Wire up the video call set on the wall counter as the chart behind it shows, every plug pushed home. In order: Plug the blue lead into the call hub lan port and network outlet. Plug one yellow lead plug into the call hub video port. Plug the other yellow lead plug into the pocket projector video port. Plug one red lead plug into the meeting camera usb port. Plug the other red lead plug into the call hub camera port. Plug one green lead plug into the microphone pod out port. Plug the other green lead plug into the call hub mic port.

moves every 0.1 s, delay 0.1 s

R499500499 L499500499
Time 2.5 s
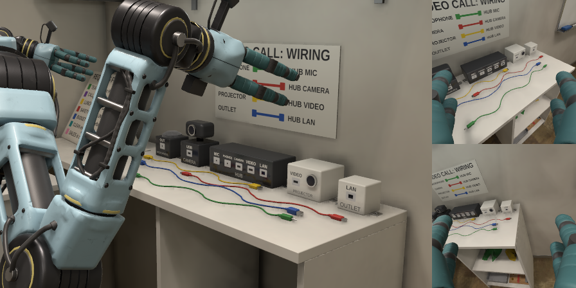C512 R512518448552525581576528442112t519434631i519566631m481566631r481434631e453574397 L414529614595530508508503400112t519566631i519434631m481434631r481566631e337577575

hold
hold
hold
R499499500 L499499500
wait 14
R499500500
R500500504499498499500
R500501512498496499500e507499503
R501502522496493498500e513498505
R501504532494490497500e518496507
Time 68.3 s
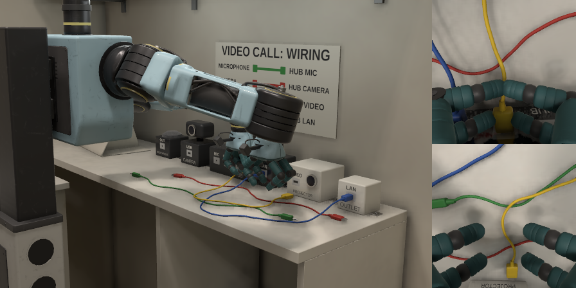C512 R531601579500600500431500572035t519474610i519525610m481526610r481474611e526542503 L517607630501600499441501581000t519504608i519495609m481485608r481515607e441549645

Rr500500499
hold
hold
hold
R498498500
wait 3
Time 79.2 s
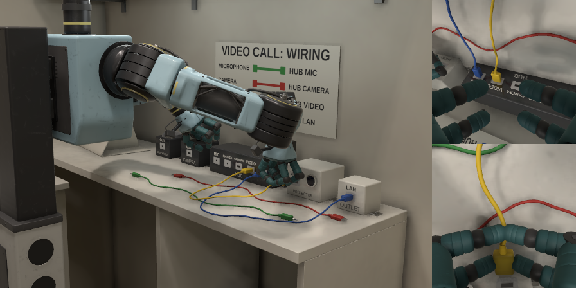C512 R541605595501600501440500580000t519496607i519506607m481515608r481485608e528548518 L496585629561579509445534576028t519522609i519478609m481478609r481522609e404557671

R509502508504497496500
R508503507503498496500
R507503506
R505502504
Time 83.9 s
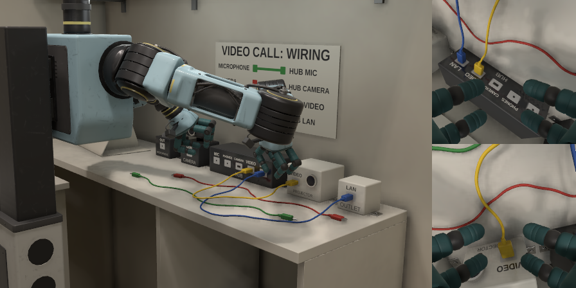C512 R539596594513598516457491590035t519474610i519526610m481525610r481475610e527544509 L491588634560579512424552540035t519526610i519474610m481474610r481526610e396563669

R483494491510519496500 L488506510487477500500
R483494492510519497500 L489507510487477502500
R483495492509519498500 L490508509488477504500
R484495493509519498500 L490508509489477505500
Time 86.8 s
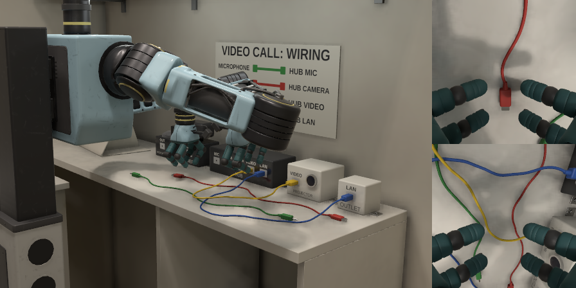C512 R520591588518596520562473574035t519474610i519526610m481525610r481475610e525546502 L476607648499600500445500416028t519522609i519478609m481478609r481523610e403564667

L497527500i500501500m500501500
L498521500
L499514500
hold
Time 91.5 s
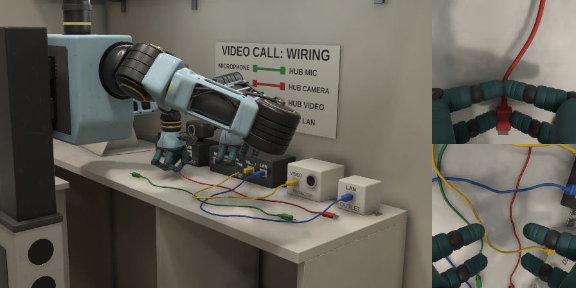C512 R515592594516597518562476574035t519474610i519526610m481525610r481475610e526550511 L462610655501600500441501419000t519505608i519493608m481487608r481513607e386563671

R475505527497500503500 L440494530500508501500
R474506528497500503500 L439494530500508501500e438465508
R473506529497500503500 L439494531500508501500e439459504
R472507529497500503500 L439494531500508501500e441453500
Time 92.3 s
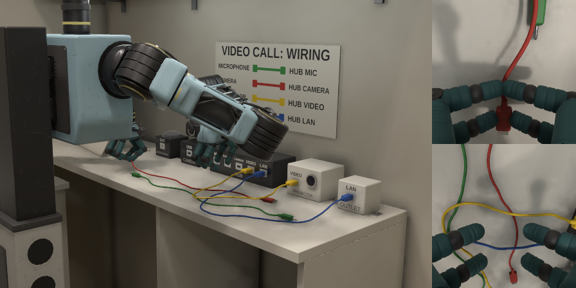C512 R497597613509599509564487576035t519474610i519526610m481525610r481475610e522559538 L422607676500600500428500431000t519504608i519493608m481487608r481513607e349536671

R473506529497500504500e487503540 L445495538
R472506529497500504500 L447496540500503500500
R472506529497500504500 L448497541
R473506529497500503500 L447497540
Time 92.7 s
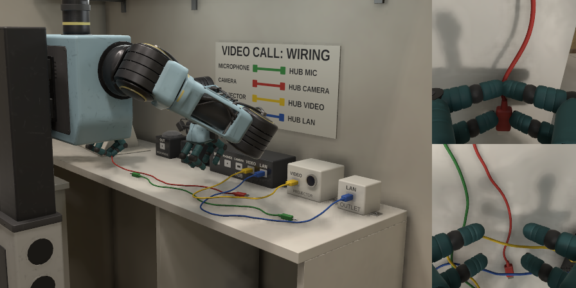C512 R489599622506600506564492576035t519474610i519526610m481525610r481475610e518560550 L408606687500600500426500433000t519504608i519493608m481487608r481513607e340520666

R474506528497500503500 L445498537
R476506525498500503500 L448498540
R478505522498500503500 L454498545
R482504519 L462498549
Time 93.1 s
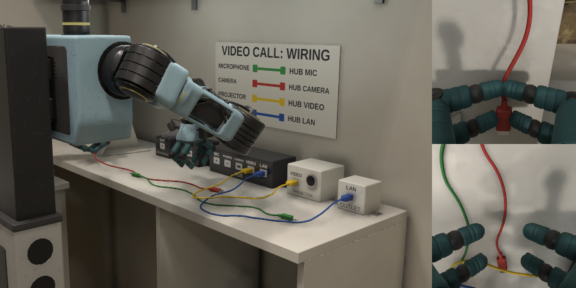C512 R481601630502600502565497576035t519474610i519526610m481525610r481475610e512560560 L391606700501600500425500433000t519504608i519493608m481487608r481513607e337512661

R484504517499500502500 L469499549
R487503514 L474499542
R489503511499500501500 L479499532
R493501506 L485499519
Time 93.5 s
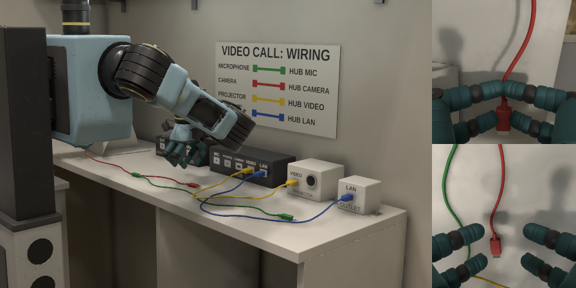C512 R477602635501600500565499576035t519474610i519526610m481525610r481475610e507560566 L382606714501600499425500433000t519504608i519493608m481487608r481513607e338514662

hold
R498500500
hold
hold
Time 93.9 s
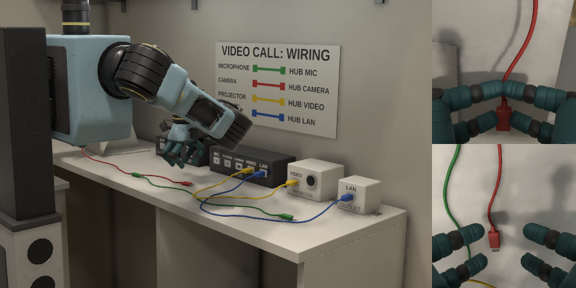C512 R476602636501600500565500576035t519474610i519526610m481525610r481475610e506560567 L380606716500600500425500433000t519504608i519493608m481487608r481513607e338515663

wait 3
R501499498 L501498498
R501499497 L501498497
hold
hold
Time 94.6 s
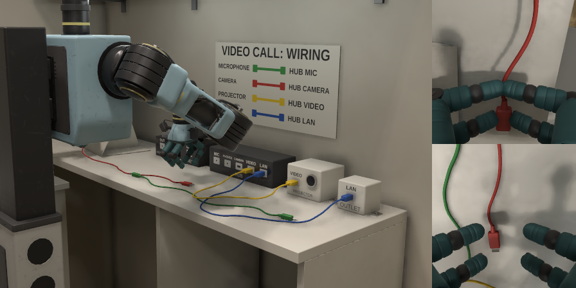C512 R476602636501600500565500576035t519474610i519526610m481525610r481475610e506560567 L380606716500600500425500433000t519505608i519493608m481487608r481513607e338515663

hold
hold
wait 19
R497505494500497501500t500504499i500496499m500496499r500504499
R495511490500496501500t500502499
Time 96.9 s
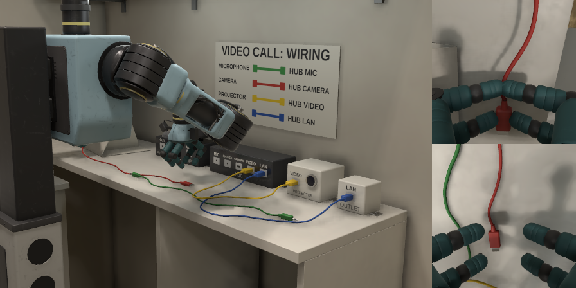C512 R476602636500600500564500577034t519475610i519525610m481525610r481475610e507560567 L380606716500600500425500433000t519504608i519493609m481487608r481513607e338514663

R494519488500495500500t500507496i500489494m500489494r500511494
R494523489500495500500t500503499i500496498m500496498r500504498
R496525492t500507497i500491495m500491495r500509495 Lm500519483
R497525495t500498502i500504503m500504503r500496503
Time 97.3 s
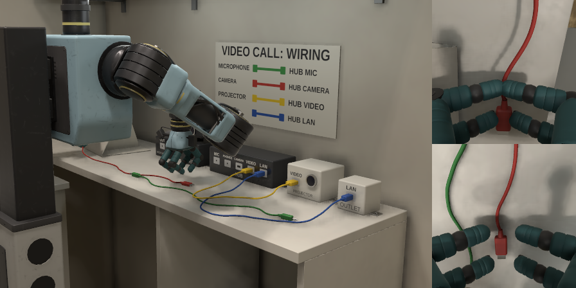C512 R474609633500600500560500580020t519481607i519517606m481517606r481483606e506563564 L380606716500600500425500433000t519504608i519493609m481487608r481513607e338514663

R499521497
R500516498m500506503
R500510498r500497501
hold
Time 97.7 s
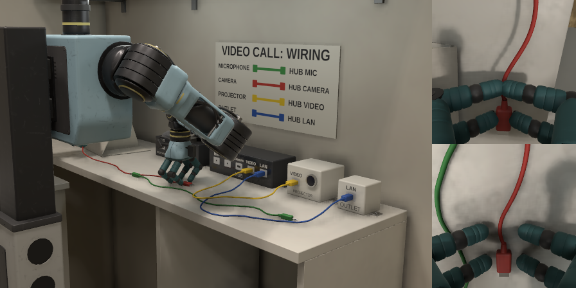C512 R474615632500600500560500580027t519478609i519521609m481521609r481479609e506565563 L380606716500600500425500433000t519504608i519493609m481487608r481513607e338515663

hold
Rt500505500i500495500m500495500r500505500
hold
Rt500505500
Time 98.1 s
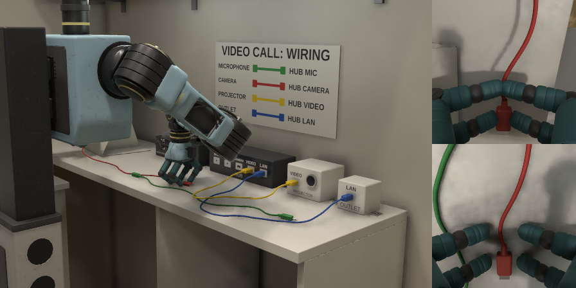C512 R474615632500600500560500580020t519482609i519518608m481518608r481482609e506565563 L380606716500600500425500433000t519504608i519493609m481487608r481513607e338515663

Rt500505501i500496501m500496501r500504501
Rt500504501i500496501m500496501r500504501
Rt500505501i500496501m500496501r500504501
Rt500505500i500495500m500501500r500499500
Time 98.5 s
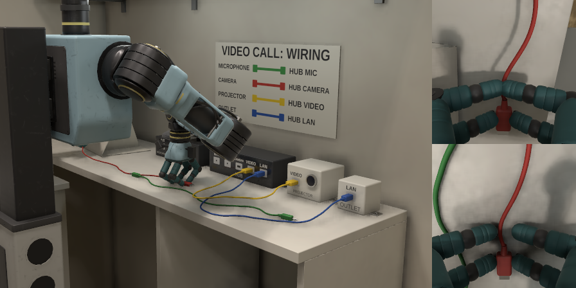C512 R474615632500600500560500580009t519488609i519513609m481515609r481485609e506565563 L380606716500600500425500433000t519504608i519493609m481487608r481513607e338515663

Rt500505500i500495500
Rt500505500i500495500
Rt500505500i500495500
Rt500505500i500495500
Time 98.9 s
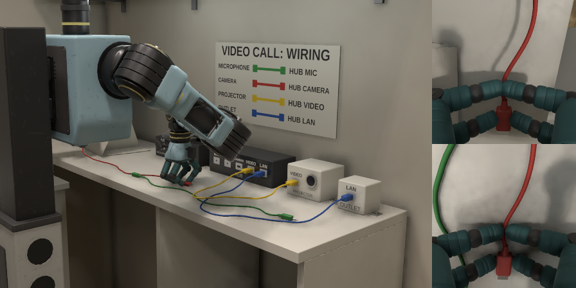C512 R474615632500600500560500580000t519494609i519508609m481516608r481484609e506565563 L380606716500600500425500433000t519504608i519493609m481487608r481513607e338515663

Rt500505500i500495500
Rt500503500
Rt500503497i500495496m500495497r500505497
Rt500509492i500487489m500486491r500514491
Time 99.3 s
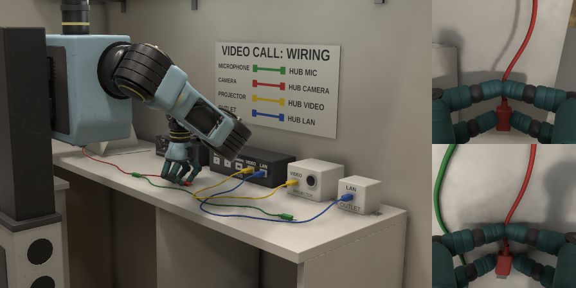C512 R474615632500600500560500580000t519495610i519508610m481516608r481484609e506565563 L380606716500600500425500433000t519504608i519493609m481487608r481513607e338515663

Rt500513487i500481481m500480484r500520484
Rt500514487i500480480m500480483r500520483
hold
hold
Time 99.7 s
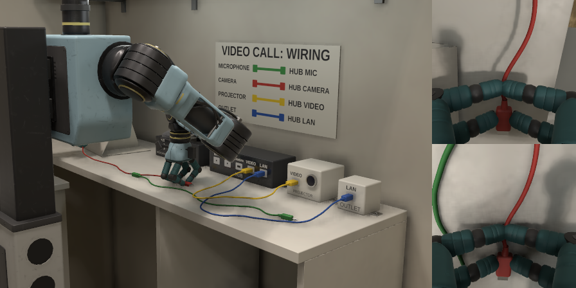C512 R474615632500600500560500580000t519496608i519507608m481513608r481487607e506565563 L380606716500600500425500433000t519504608i519493609m481487608r481513607e338515663

hold
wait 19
R500499499 L501498498
R500490498501499499500 L504492496503502500500
R501479498502498499500e506491501 L507484494505505501500
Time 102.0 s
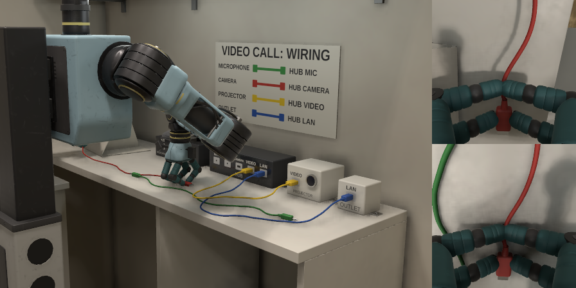C512 R474615632500600500560500580000t519495608i519507608m481513608r481487607e506565563 L381605716500600501425500434000t519504608i519493609m481487608r481513607e338514662

R502464498506494498500e512487498 L512473491509510501500
R504453497510490497500e517483495 L516465488511513501500
R506444496513486496500 L520458485514517501500e491478483
R507440495515484495500 L524454482514519501500
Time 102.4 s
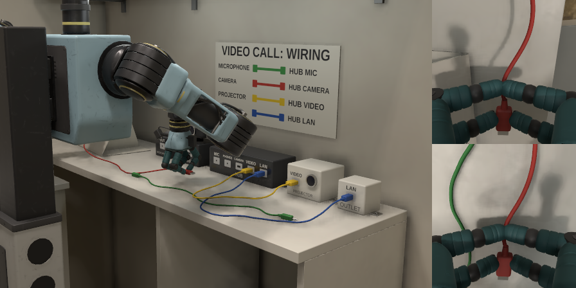C512 R475599632503599511550489586000t519495608i519507608m481513608r481487607e510560561 L386594713500599514416507446000t519504608i519493609m481487608r481513607e336507658

R508441494515482495500 L529455478513521501500
R508445492513480494500 L533458474510522501500
R508454490511478493500 L538465469507524501500
R508461489508477492500 L542471465504525502500
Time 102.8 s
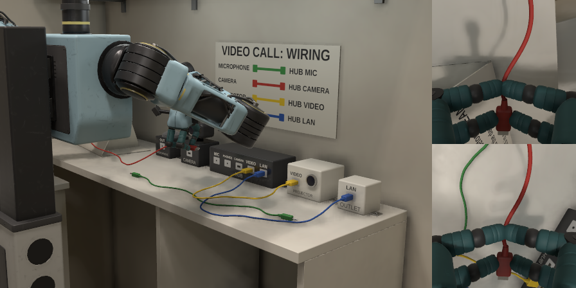C512 R478583630505596526530474592000t519495608i519507608m481513608r481487607e517554557 L397582705503597524406511469000t519504608i519493609m481487608r481513607e334502654

R508470487505477491500 L545476462501525502500
R508476486503477490500 L546480461498526502500
R508480486503477490500 L547483460497526502500
R508482485502476490500 L548484460496526502500
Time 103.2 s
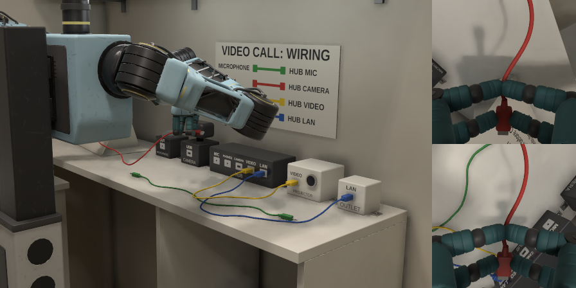C512 R480575627507594532503468595000t519495608i519507608m481513608r481487607e521550554 L411575694507597522400508496000t519504608i519493609m481487608r481513607e335506657

R508482485502476490500 L549484459497526503500
R508483485502476490500 L549484459497525503500
R509485486501477490500 L548484458497525502500
R510490488499477491500 L547486459496525502500
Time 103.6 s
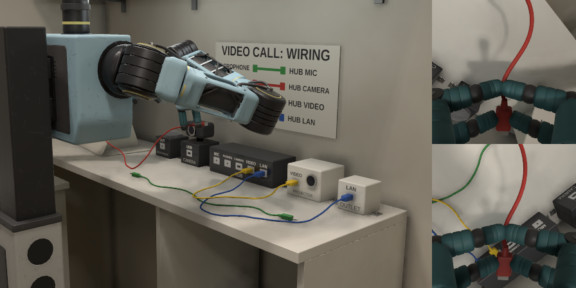C512 R483570623509593536475467591000t519495608i519507608m481513608r481487607e525546549 L427570681509598517403505523000t519504608i519493609m481487608r481513607e344523669

R512499492497476492500 L547492460496525503500e566571527
R514509495494476494500 L547500464496525504500e567550522
R517521501490478496500 L548514471496525505500e563531516
R519532505486479498500 L548528479496525505500e553516512
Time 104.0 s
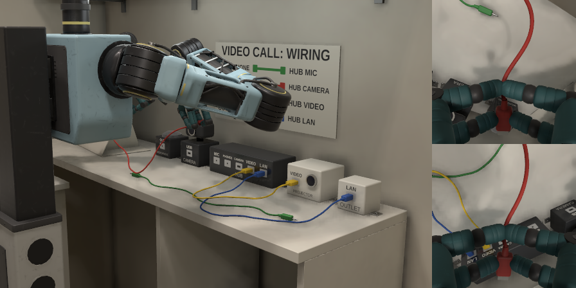C512 R488573622506595531451476584000t519495608i519507608m481513608r481487607e526544545 L441571671509599509412503547000t519504608i519493609m481487608r481513607e363542676

R521542511484481500500 L545543490495523506500e545514507
R521548513482482501500 L540554500495520506500
R522552516482483501500 L536559507496518506500
R522553517482485501500 L534560511496515505500
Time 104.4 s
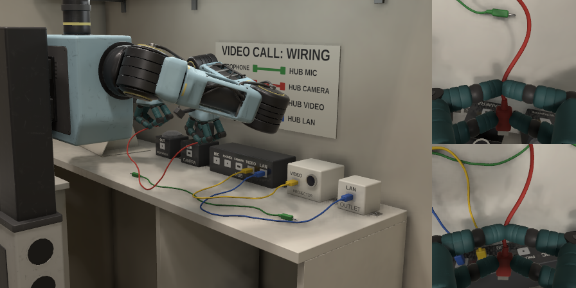C512 R494588626501599513435491576000t519495608i519506608m481513608r481487607e525546549 L454587671503600502424500565000t519504608i519493609m481487608r481513607e377547678

R524551518485488501500 L531556513498512504500
R524546518489491500500 L529549515498508502500
R522537517494494500500 L524538515
R518527514 L519528514500503500500
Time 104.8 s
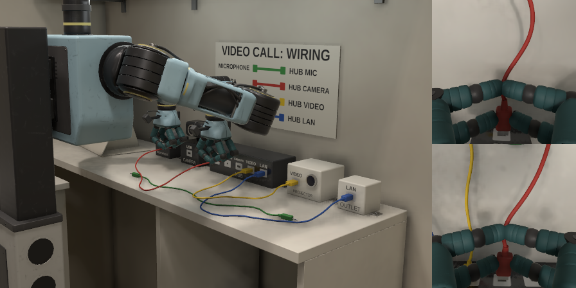C512 R501601631499600500428499570000t519495608i519506608m481513608r481487607e520549557 L462601675499600500430500572000t519504608i519493609m481487608r481513607e386553676

R512516509 L511517509
L505509505
hold
L500501500
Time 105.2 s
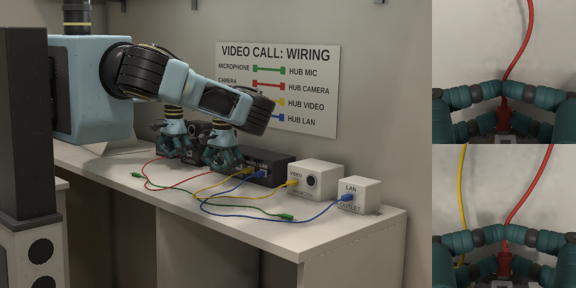C512 R504605634500600500428500569000t519495608i519507608m481513608r481487607e519550558 L465605678499600500431500573000t519504608i519493609m481487608r481513607e389554675

hold
hold
hold
hold
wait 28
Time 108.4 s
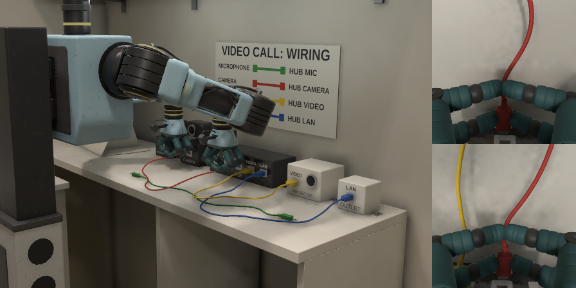C512 R504605634500600500428500569000t519495608i519507608m481513608r481487607e519550558 L465606678500600500431500573000t519504608i519493609m481487608r481513607e389554675

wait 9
R501500500 L500499500
R504500503 L504500504
R508500507500500499500 L508500508500500499500
R510500508 L509501510
R510501508500501499500 L509502510
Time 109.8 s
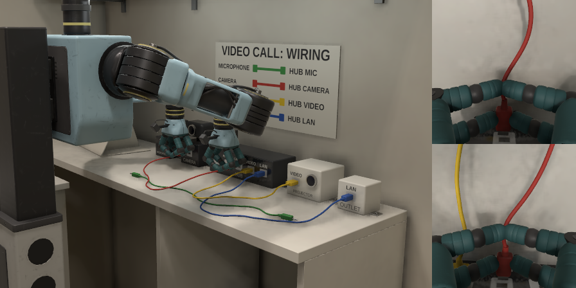C512 R506606636500600500428500569000t519495608i519507608m481513608r481487607e518549560 L467606680500600500431500573000t519504608i519493609m481487608r481513607e391554675

R508502505 L507503507
R505502504 L505502505
R504501503 L504501504
R505500503 L505500504
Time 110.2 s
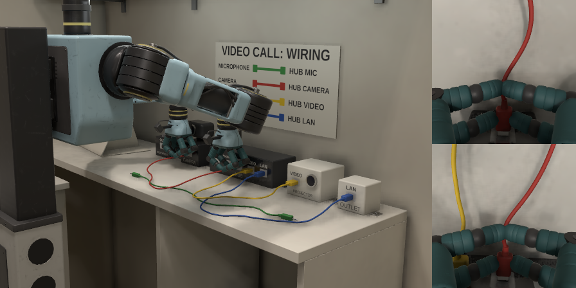C512 R508606638501600500428501570000t519495608i519507608m481513608r481487607e517549561 L469607682500600500431500573000t519504608i519493609m481487608r481513607e392554675

hold
hold
hold
hold
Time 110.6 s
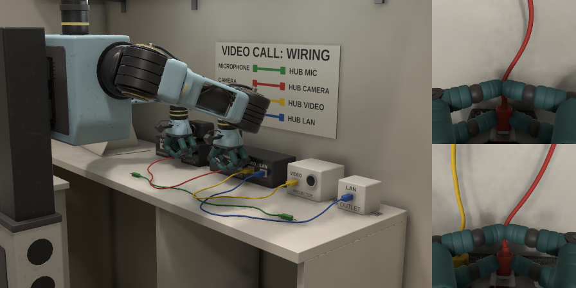C512 R508606638501600500428501570000t519495608i519507608m481514608r481487607e517549562 L469607683501600500431500573000t519504608i519493609m481487608r481513607e393554675

R504501503 L504500503
R506501505 L506500505
R508501506 L507500506
R509501506 L508500507
R509502506
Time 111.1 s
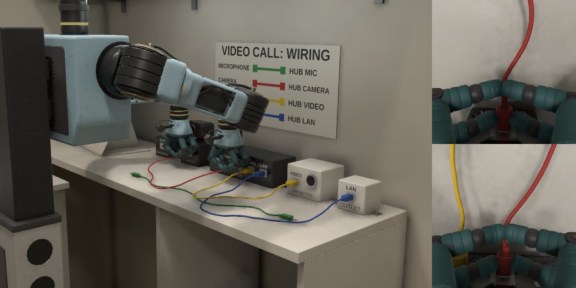C512 R509606638501600500428501570000t519496608i519507608m481513608r481487607e516549563 L470606683501600500431500573000t519504608i519493609m481487608r481513607e395554675

hold
R505501503 L505500504
R504500503 L505500504
R502500501 L502500501
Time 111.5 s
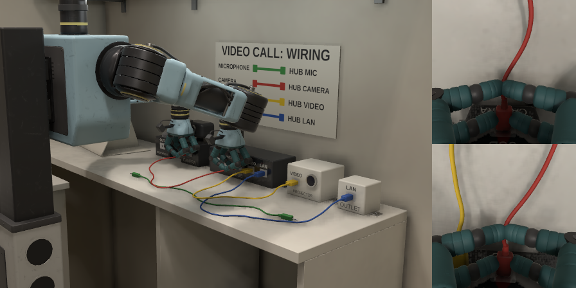C512 R509606639501600501428500570000t519496608i519507608m481513608r481487607e516549563 L470606684501600500431500573000t519504608i519493609m481487608r481513607e395554675

R499501498e502498498 L500500499
Re502497498 L499500498
hold
L500500499
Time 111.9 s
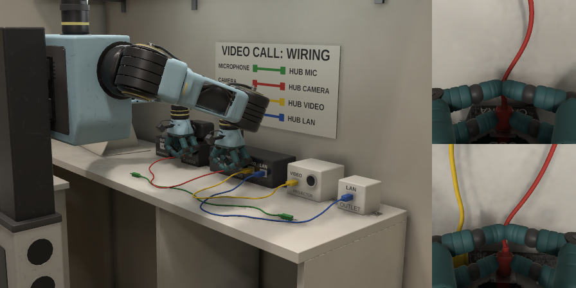C512 R509606639501600501428500570000t519496608i519507608m481513608r481487607e517548562 L470606683501600500431500573000t519504608i519493609m481487608r481513607e394554675

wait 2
Rt500511489i500483483m500483485r500517485 Lt500489490i500518483m500517486r500483486
Rt500501495i500493492m500491493r500508493 Lt500500496i500507492m500508494r500492494
Rt500489500i500508499m500502500r500497500 Lt500512500i500492499m500497500r500503500
Rt500487501i500513501m500506501r500493501 Lt500513501i500486501m500492502r500508502
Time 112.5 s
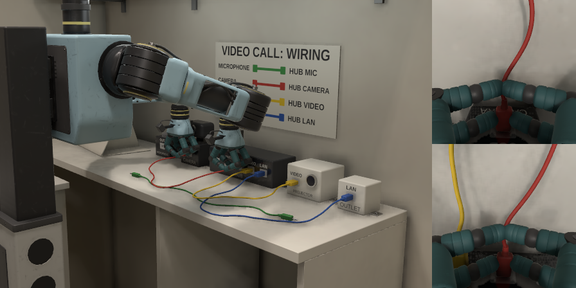C512 R509606639501600500428500570000t519492607i519507607m481514607r481486607e517548562 L470607683501600500431500573000t519508607i519493607m481486608r481514607e394554675

Rt500485502i500515502m500507502r500493502 Lt500515503i500484502m500492502r500508502
Rt500492501i500509502m500506502r500494502 Lt500508501m500493501r500507502
R499499498t500497501m500502501r500498501 Li500496500m500498500r500502500
hold
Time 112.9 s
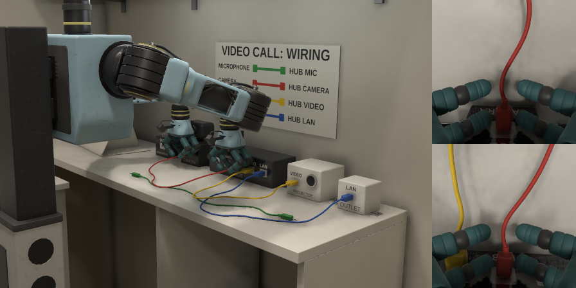C512 R509607639501600500428501570025t519479609i519520609m481521609r481480609e517548562 L471607684500600500431500573027t519521609i519478609m481478609r481522609e394554675

R498494497t500501500 L498494497i500501500r500499500
R496486495 L496485496
R494477492502502500500t500495501i500506501m500505501r500494501 L492476492500497499500t500505501i500496501m500496501r500505501
R492473486505506500500 L489472488501492497500r500505501
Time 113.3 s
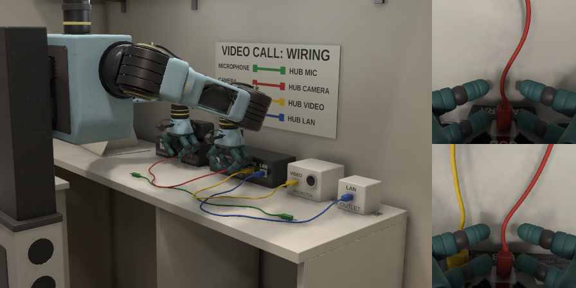C512 R508603638501600501429500570026t519479609i519521609m481521609r481479609e518547561 L469603683501600500431500572028t519522609i519478609m481478609r481522609e393553675

R491475481508510500500m500505501 L487474484501487494500m500496501
R490480478511514500500t500498500 L486481482502482492500
R491486476514516499500 L486488482502479491500
R491490476515518499500 L487493482502477490500
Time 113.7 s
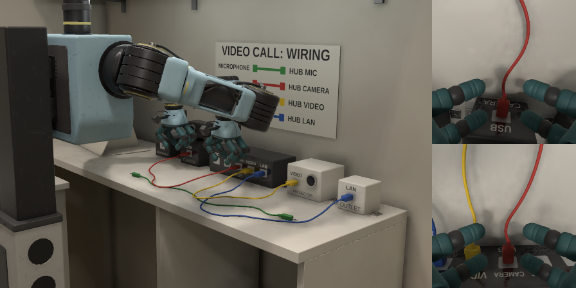C512 R506597633502600509436494577035t519474610i519526610m481526610r481474610e523548552 L466597679507600503422504562035t519526610i519475610m481475610r481526610e385552676

R492493475515519499500 L488495482502477490500
R492494475515519500500 L488495482502477489500
R492494476515519500500 L488495482502476490500
R491494475515519500500 L487495482502476490500
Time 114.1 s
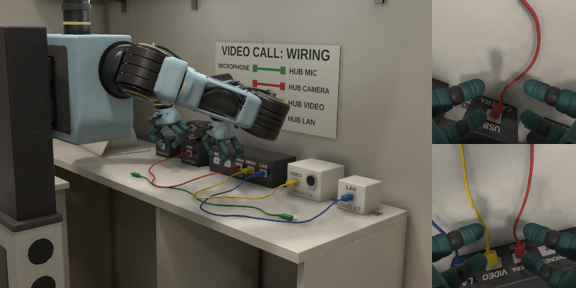C512 R504595626507597525453481586035t519474610i519526610m481526610r481474610e526550539 L463595674517598508410512541035t519526610i519475610m481474610r481526610e377553676

R491494475514520500500 L487496482501476491500
R490494474513521501500 L487497481501476492500
R490495474510522502500 L488499482500475494500
R490496474506522503500e500503482 L488501482498475496500
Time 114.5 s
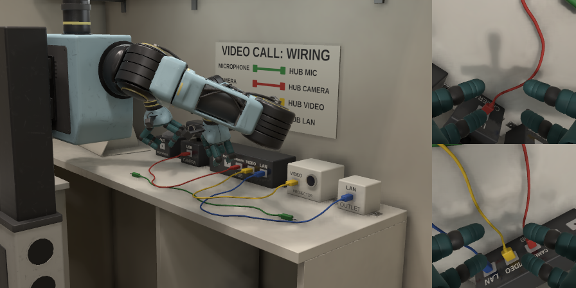C512 R501593619513592537472467590035t519474610i519526610m481526610r481474610e526553529 L459594668523596516404521517035t519526610i519475610m481474610r481526610e372553675

R491497475502523504500 L488503482497475498500e500505498
R491498476498522506500 L489504482495475500500
R491499476495522507500 L489505483494475502500
R491499477493521509500 L489507483493475503500
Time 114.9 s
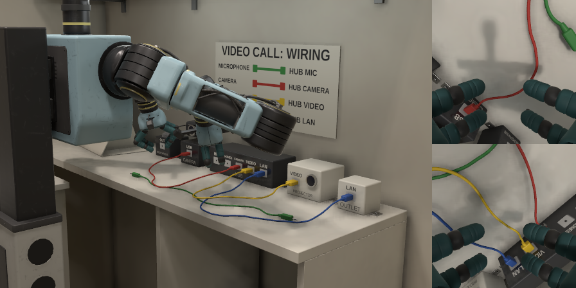C512 R498592610518592535499465594035t519474610i519526610m481526610r481474610e526553526 L455595662520596518404523486035t519526610i519475610m481474610r481526610e372555674

R492500477491521509500 L488508482492475504500
R492500477490521510500 L488508482492476504500
R492500477490521510500 L488508483491476504500
R492500477490520510500 L489508483491476505500
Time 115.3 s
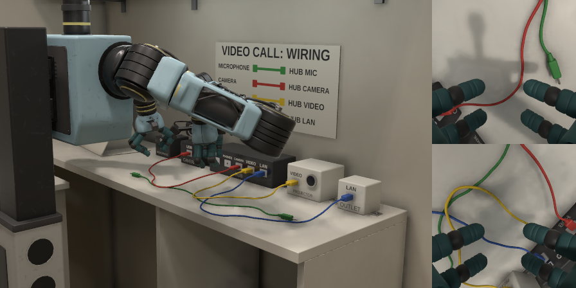C512 R496592604515596524521473594035t519474610i519526610m481526610r481474610e526555526 L452598658513598515409518462035t519526610i519475610m481474610r481526610e374559672

R492500477490520510500e499500500 L488508483492476505500
R492501476489520510500e502495498 L488508483492476505500
R492501477490519509500e503492497 L488508484492476504500
R492500478491518509500e504491495 L489507485492478504500
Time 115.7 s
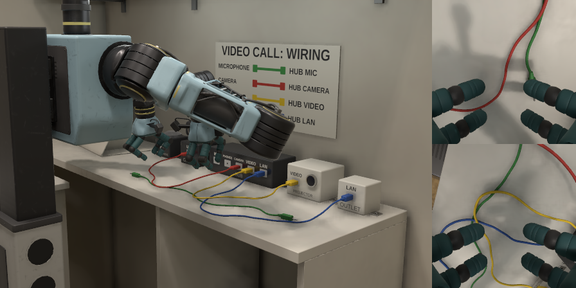C512 R494592597508599511543487589035t519474610i519526610m481526610r481474610e526554526 L448600652505600508422509439035t519526610i519475610m481474610r481526610e374562670

R493500481492515508500e504491495 L490506486493481503500e498501499
R494500484494512506500e504491495 L492505489495485503500e499497502
R496500488495509504500e503492496 L494503492497490502500e499495503
L497501496498494501500e500496502
